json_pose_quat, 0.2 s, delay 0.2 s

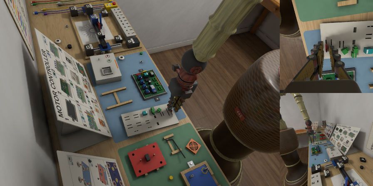R 459 -112 52, 1 0 -100, 100 3 1, 14. Base. Camera 788 252 755, -24 -54 -81, -96 28 10
{"arm": {"position": [0.459, -0.112, 0.052], "rotation": [0.002, 0.695, 0.719, 0.004], "gripper": 0.014}, "base": [0.000, 0.000, 0.000]}

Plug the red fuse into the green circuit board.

{"arm": {"position": [0.458, -0.111, 0.042], "rotation": [0.001, 0.695, 0.719, 0.003]}}
